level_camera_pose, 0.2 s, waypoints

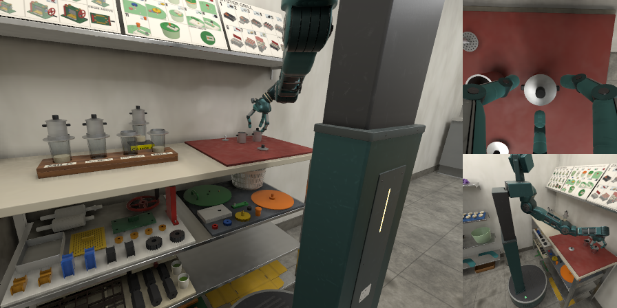R 153 174 1239, -14 97 22, 99 13 7, 68, tips 0 -42 153, 37 21 153, -37 21 152. Base. Camera 266, 1 26 96, 100 -3 0
R538544560486597522599513507068t500500500i500500500m500500500 B500500500

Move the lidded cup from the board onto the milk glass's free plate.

R538551560486597522599513506062t500505500i497498500m503498500
